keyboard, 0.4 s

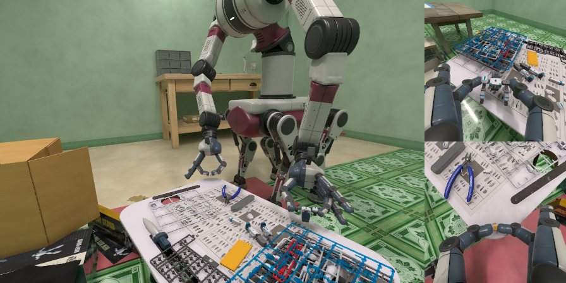R -16 316 734, -1 83 -56, -100 1 2, 6, tips 0 -13 129, 23 86 142, 0 11 130, -23 90 140. L 224 287 452, -33 42 -85, -93 1 37, 46, tips 0 33 145, 23 -85 143, 0 -31 147, -23 -81 144. Camera 608, -1 24 97, 100 3 0

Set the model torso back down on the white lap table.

R> d1 f13 w1 x6 L> d1 f19 s2 x15
